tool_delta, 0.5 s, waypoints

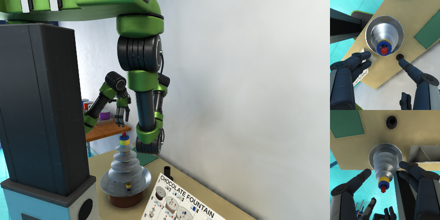R -94 340 1010, -11 99 -4, 71 5 -70, 60, tips 0 -39 145, 12 38 147, -12 38 147. L -213 335 925, 0 100 0, 19 0 98, 60, tips 0 39 145, 12 -38 147, -12 -38 146. Base. Camera 810, 1 28 96, 100 -2 0

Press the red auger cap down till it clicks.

done
